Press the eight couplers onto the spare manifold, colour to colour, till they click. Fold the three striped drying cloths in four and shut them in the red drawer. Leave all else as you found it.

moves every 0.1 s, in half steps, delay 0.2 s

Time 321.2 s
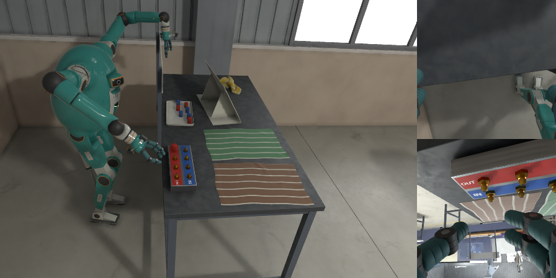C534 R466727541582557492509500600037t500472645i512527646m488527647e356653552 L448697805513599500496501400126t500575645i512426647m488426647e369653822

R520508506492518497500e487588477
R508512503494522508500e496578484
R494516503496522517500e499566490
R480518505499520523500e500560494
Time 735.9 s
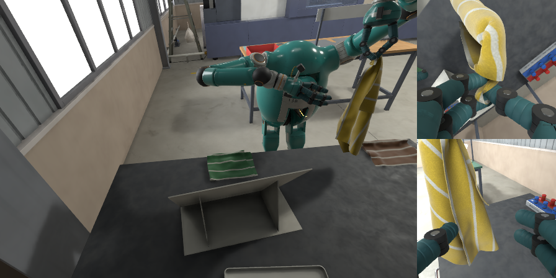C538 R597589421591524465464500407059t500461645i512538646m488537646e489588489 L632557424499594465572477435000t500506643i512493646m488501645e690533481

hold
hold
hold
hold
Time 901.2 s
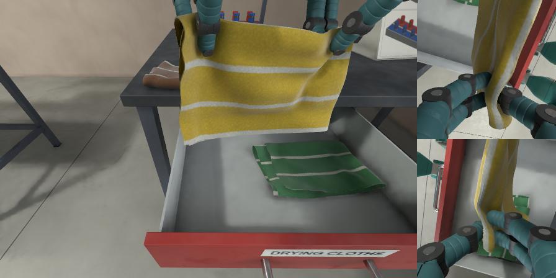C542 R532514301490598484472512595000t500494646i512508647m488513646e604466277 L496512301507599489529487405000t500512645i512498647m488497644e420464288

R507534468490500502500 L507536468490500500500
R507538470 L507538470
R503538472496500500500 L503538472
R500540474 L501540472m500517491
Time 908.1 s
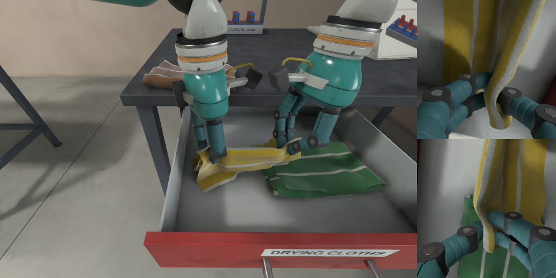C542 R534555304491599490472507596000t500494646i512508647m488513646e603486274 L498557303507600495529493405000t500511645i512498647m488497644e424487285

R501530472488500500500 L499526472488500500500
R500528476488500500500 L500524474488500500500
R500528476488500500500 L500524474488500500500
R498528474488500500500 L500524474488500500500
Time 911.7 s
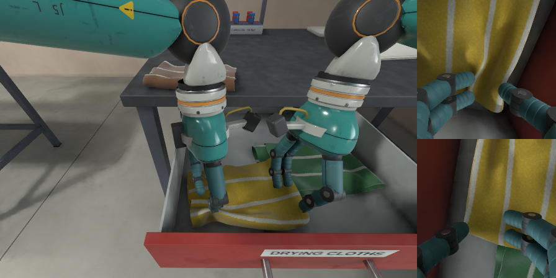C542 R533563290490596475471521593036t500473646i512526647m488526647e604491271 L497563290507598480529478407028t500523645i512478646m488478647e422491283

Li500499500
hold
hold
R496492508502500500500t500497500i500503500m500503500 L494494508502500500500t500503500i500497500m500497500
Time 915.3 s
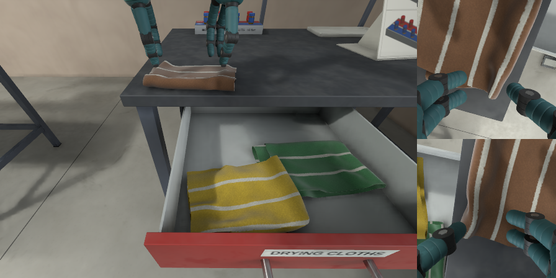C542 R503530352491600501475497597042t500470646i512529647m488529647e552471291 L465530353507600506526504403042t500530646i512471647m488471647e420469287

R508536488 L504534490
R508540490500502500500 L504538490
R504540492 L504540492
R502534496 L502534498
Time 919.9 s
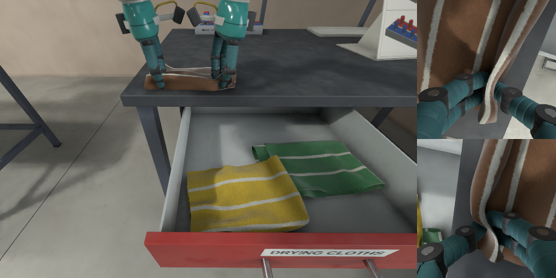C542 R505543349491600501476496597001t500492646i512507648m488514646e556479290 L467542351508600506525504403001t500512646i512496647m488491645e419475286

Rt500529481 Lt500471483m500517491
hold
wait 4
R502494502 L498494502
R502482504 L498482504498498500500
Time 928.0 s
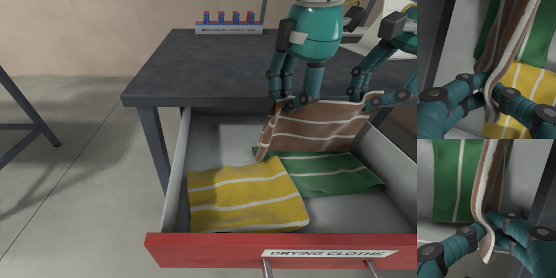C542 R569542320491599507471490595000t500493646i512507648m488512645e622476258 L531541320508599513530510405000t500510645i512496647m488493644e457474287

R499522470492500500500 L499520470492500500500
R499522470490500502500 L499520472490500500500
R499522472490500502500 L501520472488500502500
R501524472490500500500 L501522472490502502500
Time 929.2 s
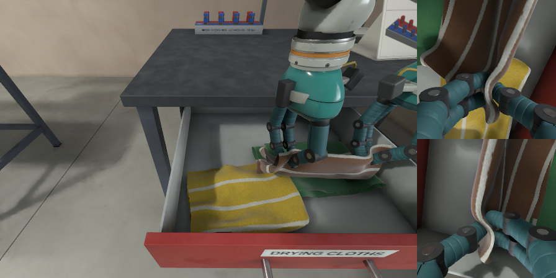C542 R569558301491599487472510595000t500493646i512507648m488512645e623483255 L531556301507599492529490405000t500510645i512496647m488493644e456485285

R500530478490500500500 L500526478490500502500
R500530480492500500500 L500528480492500502500
R500530482492500500500 L498528482492500500500
R500526486494500500500 L498524486
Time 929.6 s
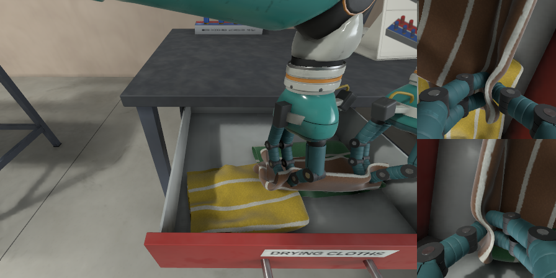C542 R569564296490597479472517594000t500493646i512507648m488512645e622487255 L531562296507599484529483406000t500510645i512496647m488494644e457489283

R500518492496500500500 L500516490496500500500
R500510496 L500508494
L500504498
hold
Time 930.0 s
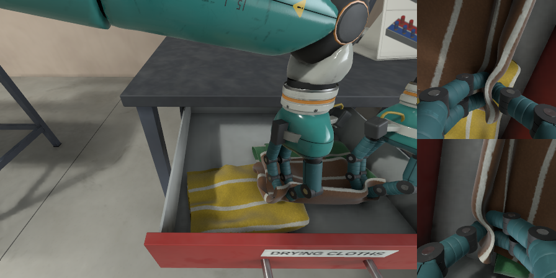C542 R569569294490596476472521594000t500493646i512507648m488512645e621489255 L531567293507598481529479407000t500510645i512496647m488494644e457492282

hold
R500498492 L500498496
R500496484 L500498490
R500496480 L498498488
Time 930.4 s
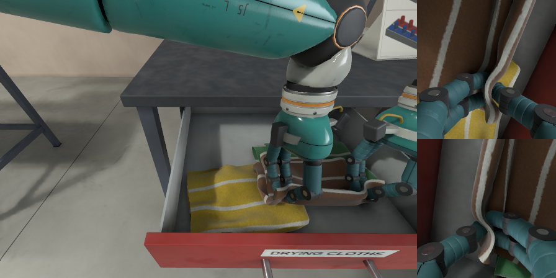C542 R568569293490596476472521594000t500493646i512507648m488512645e621489254 L531567293507598480529479407000t500510645i512496647m488494644e457492282

R500496482 L498498490
R500498488 L500498494
R500500496498500500500
hold
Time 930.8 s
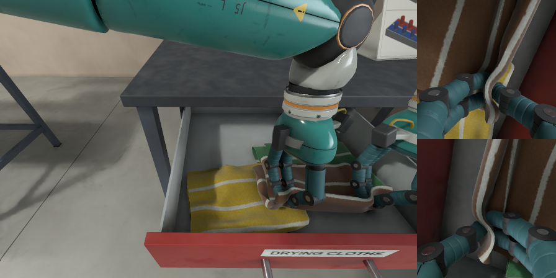C542 R568569289490597476472520594000t500493646i512507648m488511645e623488252 L531566290507598481529479407000t500510645i512496647m488494644e456492282

hold
R500498500t500525484i500478488m500485493 L500498500t500476486i500520489m500513494
R500496500t500508493i500494495m500496498 L500496500t500491494i500503495m500500499
R500494500t500487499i500513499m500510502 L500494500t500511499i500484499m500485502
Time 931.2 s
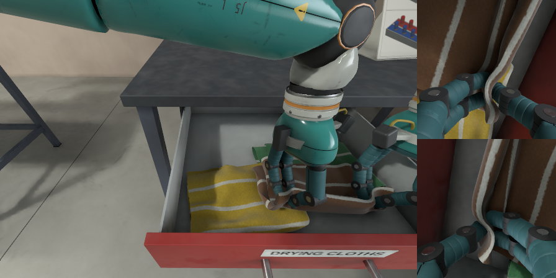C542 R568569289490596475472521594000t500493646i512507648m488511645e623488253 L531566290507598481529479407000t500510645i512496647m488494644e457492282

R500494500t500479500i500520499m500516502 Lt500518501i500479500m500480503
Rt500477501i500522500m500518502 L500498500t500521502i500476501m500479503
Rt500487501i500513500m500510501 Lt500512501i500486501m500489501
Rt500496500i500505500 Lt500504500i500494500m500496500
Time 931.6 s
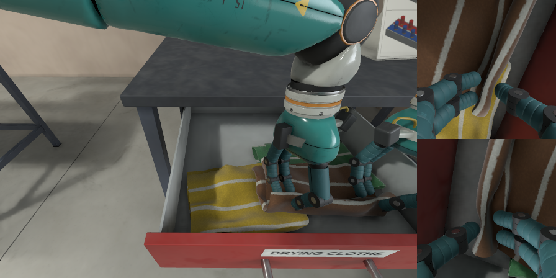C542 R568568289490596475472521594031t500476645i512523646m488524646e623488253 L531565290507598481529479407030t500525645i512478646m488477647e456491283

Rm500499500
Ri500499500m500499500 Lt500499500
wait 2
R500490502502500500500 L498490500
R500478504e504482504 L498478498
R500464506504500500500 L498466500502500500500
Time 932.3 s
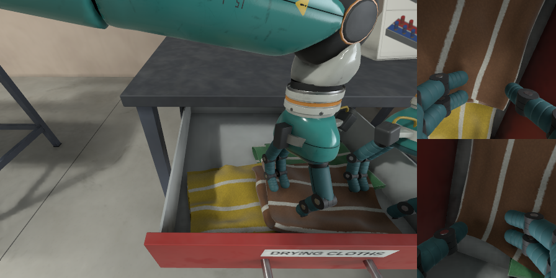C542 R568567289490596475472521594039t500471645i512527646m488527647e623487253 L531565290507598480529479407038t500528645i512473647m488473647e456491283

R500458506504498500500 L500458500504500500500e492484508
R500452506506498498500 L500454502506500500500
R500452506506500498500 L498456504506500500500
R502452504506500500500 L496456506506502500500
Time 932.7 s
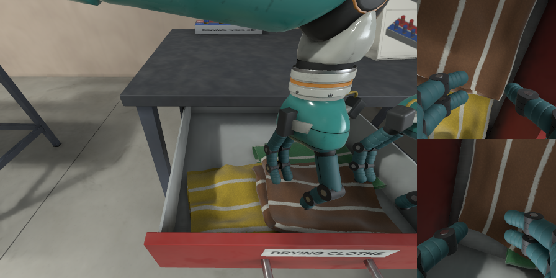C542 R568559291490597478471518594039t500471645i512527646m488527647e625481253 L531557290507598483529481406038t500528645i512473647m488473647e454487285

R500450506506500500500 L496456504504500500500
R498452504504500500500 L494456504504500500500
R496454504504500500500 L492454504506500500500
R496452504504500500500 L490452504506500500500
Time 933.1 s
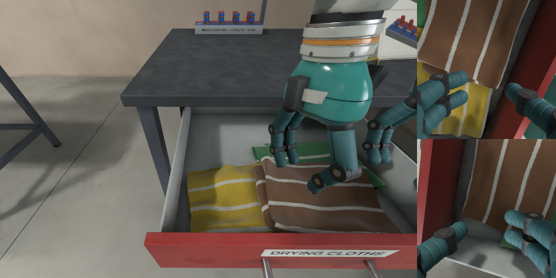C542 R568548292491598483472514595039t500471645i512527646m488527647e627476251 L530548291507599487529485406038t500528645i512473647m488473647e452481287

R496454504504500500500 L488454506504500500500
R496464502504500500500 L490464504502500500500
R496474502 L494474502502500500500
R498486502 L498486500
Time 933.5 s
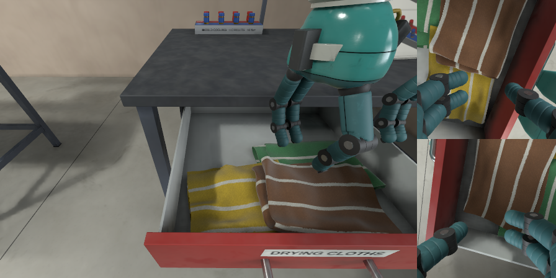C542 R567539293491599486471510595038t500471645i512527646m488527647e628471251 L527538293507599491529489405038t500528645i512473647m488473647e449475288

hold
R500500500
hold
B499500500
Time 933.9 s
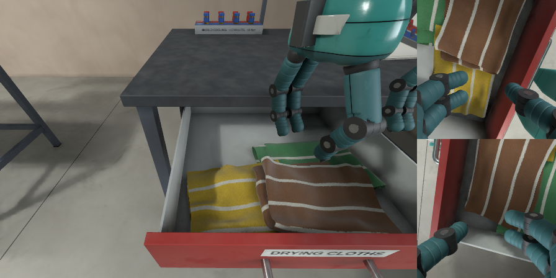C542 R567536293491599487472510595038t500471645i512527646m488527647e628470251 L527535293507599491529490405038t500528645i512473647m488473647e448474289

B491500500
B477501500
R500498494502500500500 B462501500
B451501500
B446501500
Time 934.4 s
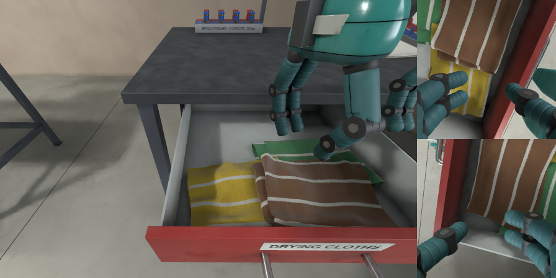C542 R567536289491599486472511595038t500471645i512527646m488527647e628470244 L527535289507599491529489405038t500528645i512473647m488473647e448474281

B448501501
B456501501
B470501500
B486501500
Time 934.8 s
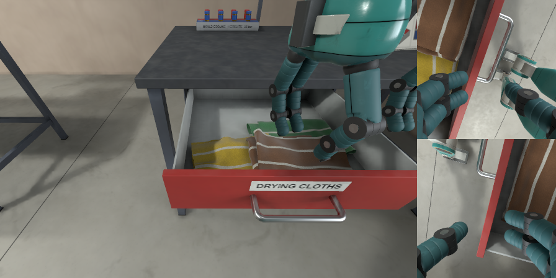C542 R572536289490599488473509596038t500471645i512527646m488527647e632471244 L532535289507599491528490404038t500528645i512473647m488473647e453475285

hold
hold
hold
L500498498
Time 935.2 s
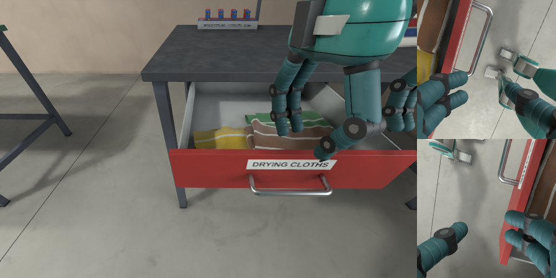C541 R567538290491599487472509596038t500471645i512527646m488527647e628472248 L527537290507599491529490405038t500528645i512473647m488473647e448476286

hold
hold
hold
hold
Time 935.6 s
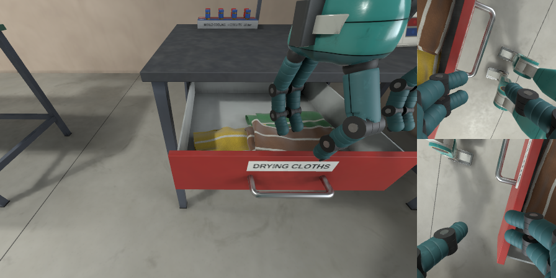C542 R570536293491599488472509596038t500471645i512527646m488527647e631470251 L530535293507599491528490405038t500528645i512473647m488473647e452474290

hold
R500504498506502498500t500502500i500498500m500497500 L490498500t500503500i500498500m500497500
R498508496512504496500t500505500i500496500m500495500 L478496500500502500500t500511500i500489500m500489500
R496514492518508496500m500495500 L466496500502504498500
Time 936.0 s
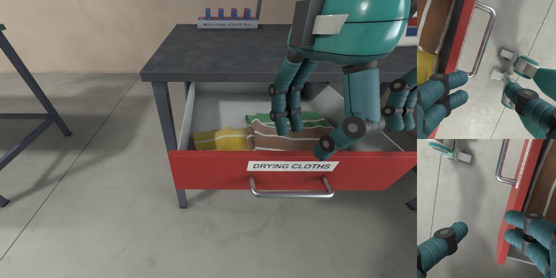C542 R570536293491599488473509596038t500471645i512527646m488527647e631470250 L530535293507599491528490405038t500528645i512473647m488473647e451474290

R496516490522510494500t500505500i500496500m500495500 L458494500502506498500i500492500
R496518490524510492500t500505500i500496500m500495500 L454494502502506500500
R496518490526510494500t500505500i500496500m500495500 L454492502502506500500
R496520490526512494500t500505500i500496500m500495500 L454494502500506500500
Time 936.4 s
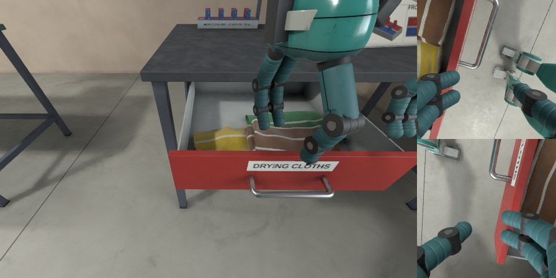C542 R569539292494600503478496598028t500477645i512523646m488521647e633470247 L522534293508599492525491404058t500538645i512463647m488463647e442473290

R496520490526512494500t500505500i500496500m500495500 L454494500500506500500
R496524492526510496500t500504500i500496500m500495500 L456494500502504500500
R498526494526510500500t500504500i500496500m500495500 L456494500504504498500
R498530494526512502500t500504500i500496500m500495500 L456494500
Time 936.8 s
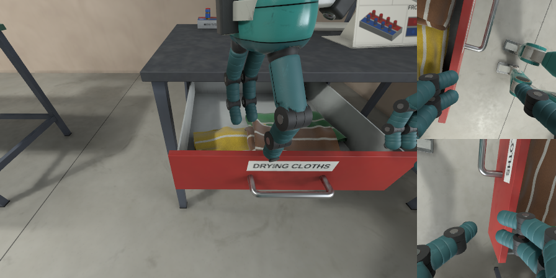C542 R569543291500598522486478596017t500483645i512518646m488516647e634473243 L512532294508599493521492403059t500539645i512463647m488462647e432472290

R498534494526512504500t500504500i500496500m500495500 L456494500502502500500
R498534494526512504500t500504500i500496500m500495500 L456494500504502500500
R498534494526512504500t500504500i500496500m500495500 L456496500504502500500
R498536496526512504500t500504500i500496500m500495499 L454496500504502500500
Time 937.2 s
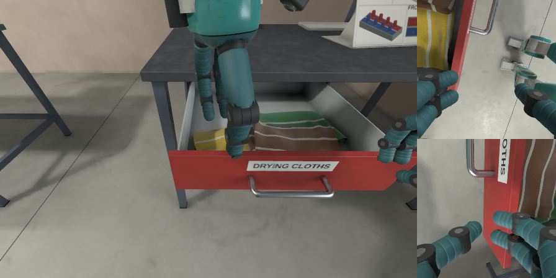C542 R568550290500592540494460591007t500488645i512514646m488510647e635480238 L503531294509600495519494402059t500539645i512463647m488462647e422471288

R498538500526510504500t500504500i500496500m500496499 L454496500504504502500
R498538504524506502500t500504500i500496500m500497500 L452496500
R500542508522502500500t500503500i500496500 L450498500502504500500
R500544512522500498500i500496500e488546480 L448498500504504500500
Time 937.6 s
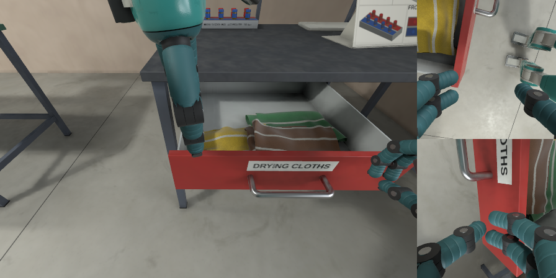C542 R568558289501583556503444582000t500492645i512509646m488505646e635491232 L493530294508600499517497401059t500539645i512463647m488462647e412469285

R500544512522500498500t500502499i500499500m500498499e488544480 L448498500504504500500
R500536510518500498500t500511495i500493497m500491496e488538482 L458498500
R500528506514500500500t500521488i500486492m500483491e490528486 L470500500502502500500
R500514504t500527483i500480489m500478488e494514492 L484500500
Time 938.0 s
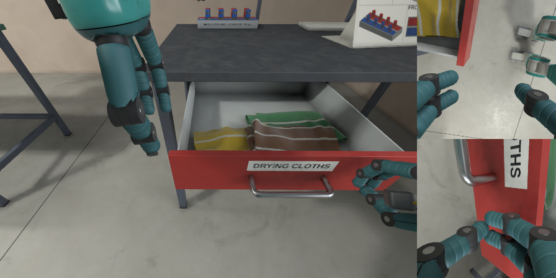C542 R567567292502573569503431573000t500494645i512506646m488504647e632500228 L481529293509600501514500401059t500539645i512463647m488462647e402468281

hold
Rt500522485
Rt500518488i500486493m500484491
Rm500485491
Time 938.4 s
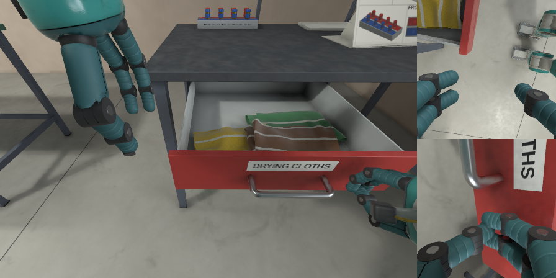C542 R567569293502569572503428569000t500500643i512503644m488501645e632502227 L478529293509600502514500401059t500539645i512463647m488462647e400468279

hold
Rt500518489
Rt500518488m500484491
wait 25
R500500506
R500500512502500498500
R500500514
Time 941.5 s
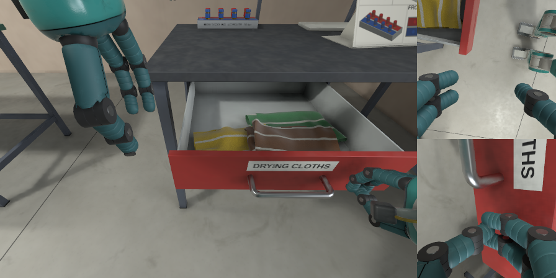C542 R567569293502570572503428570000t500500643i512503645m488501645e632502227 L478529293508600501514500401059t500539645i512463647m488462647e400468279

R500500514
R500498516
R500500516
R500502518502500500500
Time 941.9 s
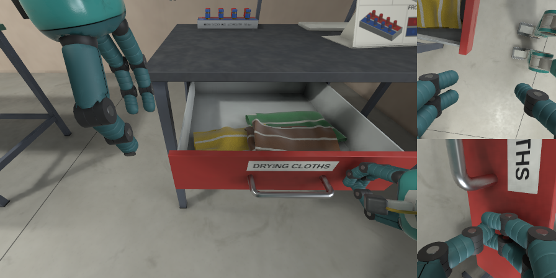C542 R567569296503569572502427569000t500500643i512503645m488501645e631502228 L478529293508600501514500401059t500539645i512463647m488462647e400468279

R500500522t500518489
R500500528t500517489i500488493m500485492
R500500532502500500500i500488494m500486492
R500502536t500516490
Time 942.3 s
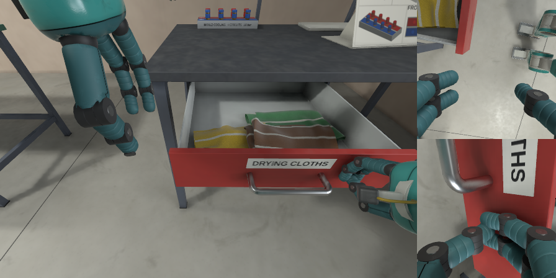C542 R567569300503568573502427568000t500500643i512502644m488501645e630503230 L479529294508600501514500401059t500539645i512463647m488462647e400468280

R500502540502500500500
R500502544i500489494e490500526
R500502546502500498500e490500528
R500502548e488502526
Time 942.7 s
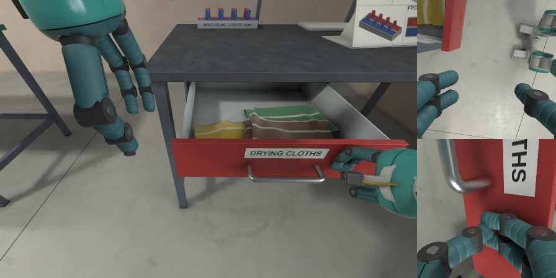C542 R567570307502567574502426567000t500500643i512502644m488501645e628503234 L478529293508600502514500401059t500539645i512463647m488462647e400468280

R500502550502500500500e488504526
R500500552i500488494e488504526
R500500552502500500500e486504526
R500500552504500498500e484502526
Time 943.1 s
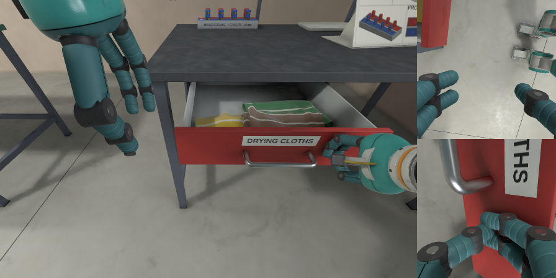C542 R567570317503566575501425566000t500500643i512502644m488501645e626504239 L479530293508600501514500401059t500539645i512463647m488462647e400468280

R500500552t500516491i500490495m500487493
R500500550502500500500t500515491
R500502550502500500500m500488494
R500502552502500500500t500514492i500491495m500489494
